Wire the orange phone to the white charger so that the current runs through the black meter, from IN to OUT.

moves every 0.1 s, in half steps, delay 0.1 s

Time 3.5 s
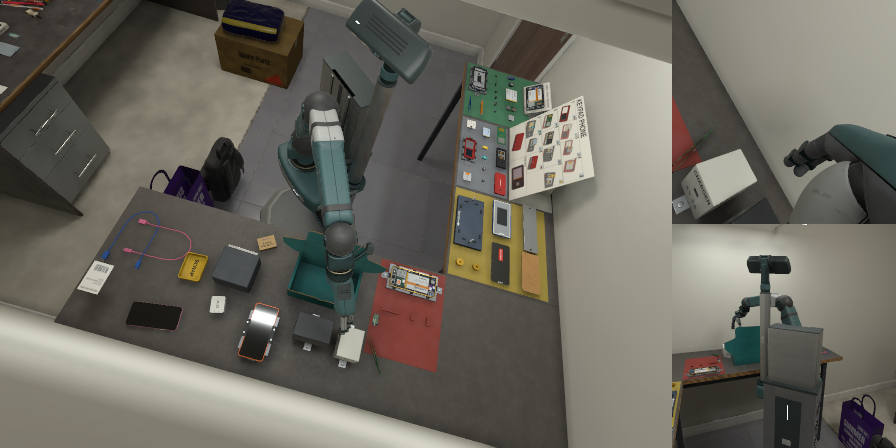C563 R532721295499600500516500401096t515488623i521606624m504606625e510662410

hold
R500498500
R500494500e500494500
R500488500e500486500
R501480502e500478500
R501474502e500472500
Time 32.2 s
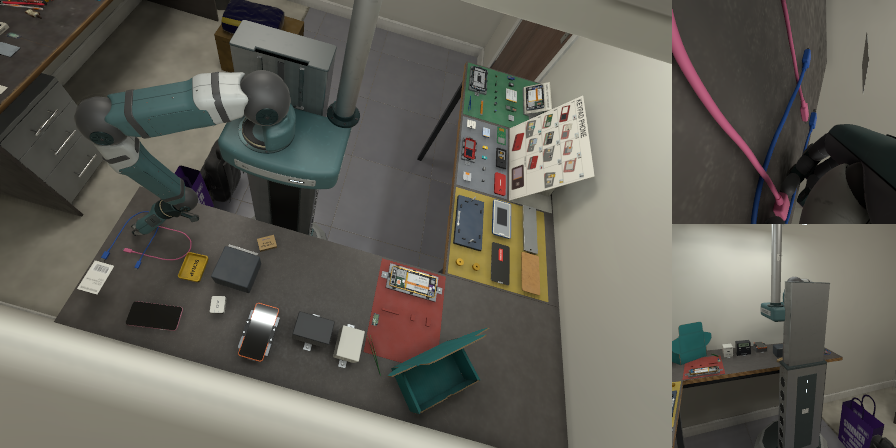C563 R368776374442571541442500418013t517524607i518561608m506543574e394649374

Rt501509497i501492496m500500498
Rt502518494i503485491m500500497
Rt503524490i505480487m500500497
Rt502522490i504481488m500500497
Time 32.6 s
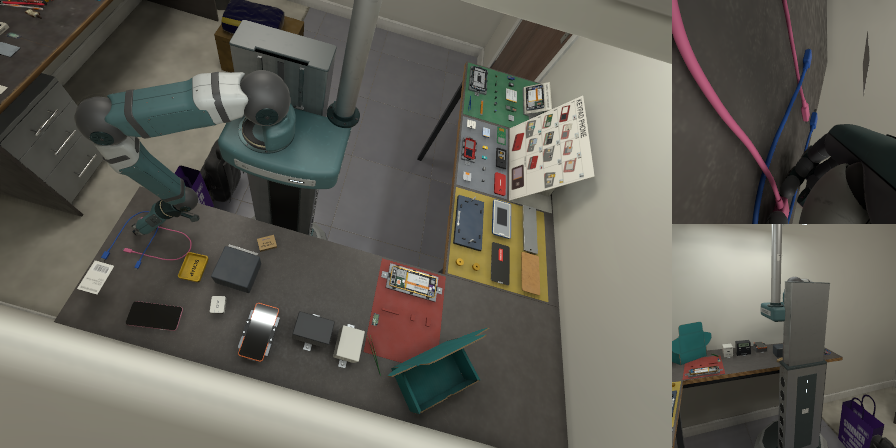C563 R368776374442571541442500418006t517529605i519556606m506543572e394649374

Rt502522489i504480487m500500497
Rm500500497
Rm500500497
R498502501m500500497
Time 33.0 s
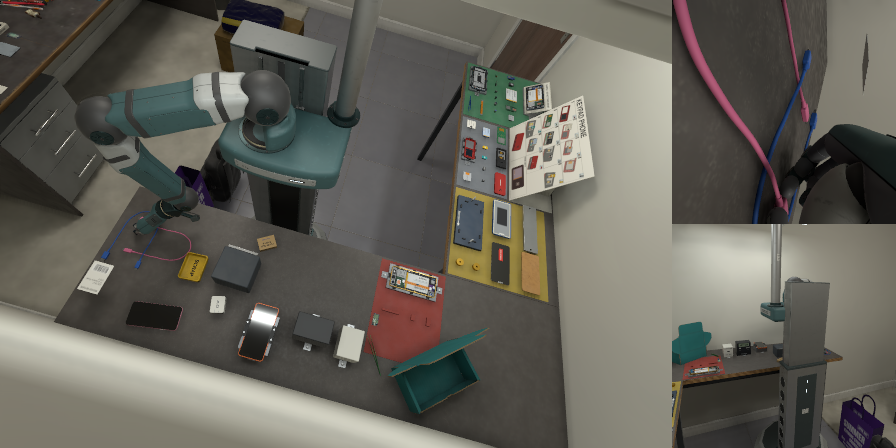C563 R368776374442571541442500418004t517531607i519558608m506543569e394649374

R496496501
R498490501i505478484m500500497
R500484500t502518488i505479484m500500497
R505470496t501514491i504482488
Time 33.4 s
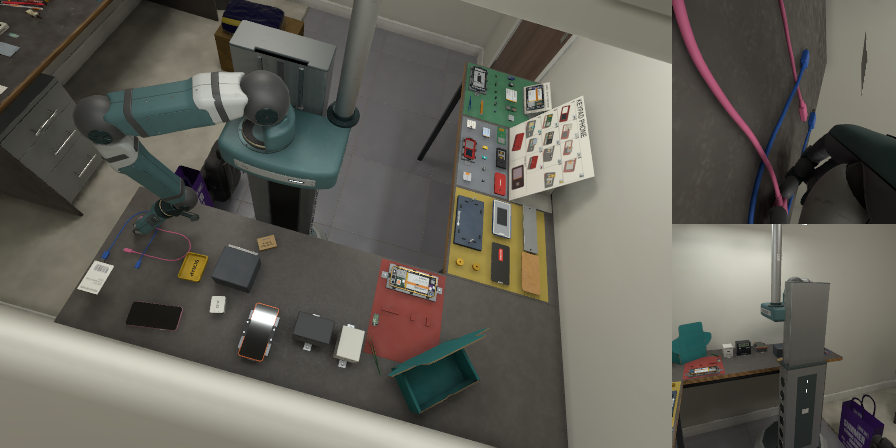C563 R368775374442571541442500418003t518532607i518558609m506543566e394648374

R511454495t500509493i503486490m500501497
R516436491498498499500t500507494i503488492
R523418485496498499500t500508494i503487492
R528406482495498497500m500501500
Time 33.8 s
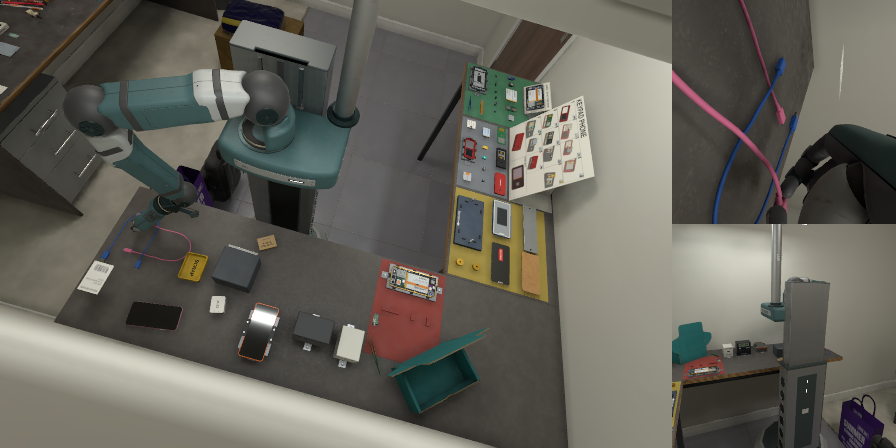C563 R371763372442572539443499418004t519532607i522558609m506544562e394634372

R534402480496496495500t500510494i498485490
R537404477497496490500t501512492i497484488
R540408472499494482500t502514491i499482487
R545414467501492473500t503516489i502479484
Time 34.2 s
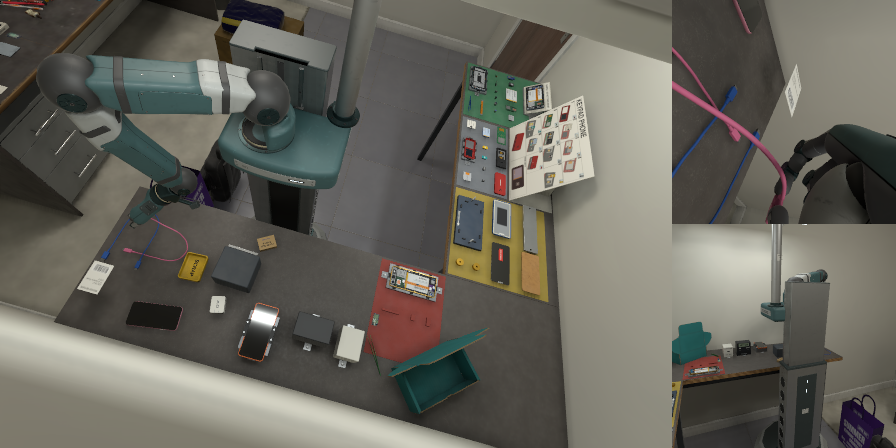C563 R377744368444575536445499416004t517532607i521558609m506545562e398617369

R551418461503492466500t503519487i503478482
R554420456506490463500i505478483
R554420456509490460500
R555422453513490457500
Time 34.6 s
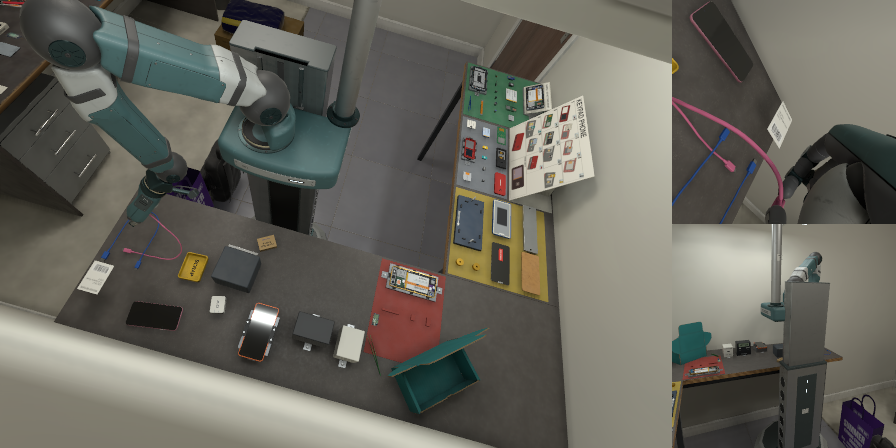C563 R390725359463586535454516413004t519532608i519558608m506545562e419581366

R557422451515488458500
R555422453514488463500
R550420455515488467500
R542420457513488473500
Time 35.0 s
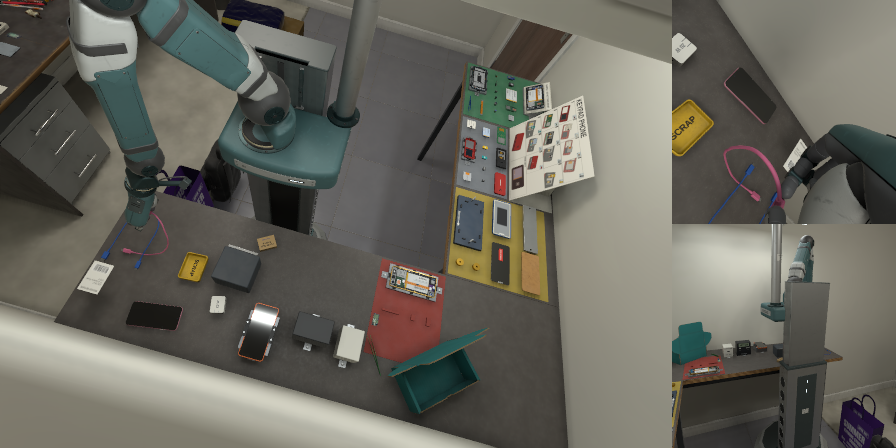C563 R401710351482589541467534412004t519532609i519557608m506545562e437567368

R535420461511490480500
R530420465508490485500
R525418470507488490500t501520484i504480486
R521418471506488492500t502525480i504480490
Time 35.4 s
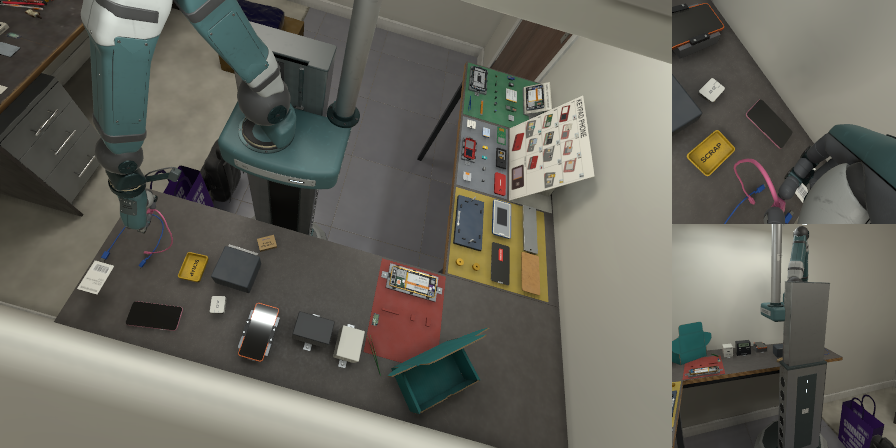C563 R410693344492588548480545413003t519530610i520553604m506545562e453558373

R522418473505490495500t502522486i501491503
R520418474503490497500t502521487i500493505
R520422476501490498500
R512450484501494498500t501508495i498509510m500500501
